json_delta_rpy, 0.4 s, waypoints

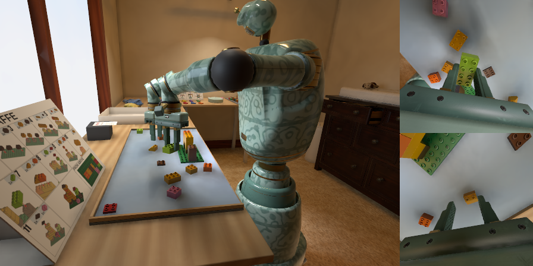R 546 -81 75, -1 0 -100, 49 87 -1, 48. L 489 153 113, 0 8 -100, 74 -67 -6, 30. Base. Camera 526 848 377, -18 -94 -30, -98 18 3

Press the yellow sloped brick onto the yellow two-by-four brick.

{"right": {"position": {"x": 17.4, "y": -0.2, "z": -19.0}, "rotation": {"roll": 0.2, "pitch": -0.6, "yaw": 7.6}}, "left": {"position": {"x": -31.6, "y": -34.0, "z": 6.5}, "rotation": {"roll": 1.1, "pitch": 0.2, "yaw": -16.7}, "grip": 0.00}}
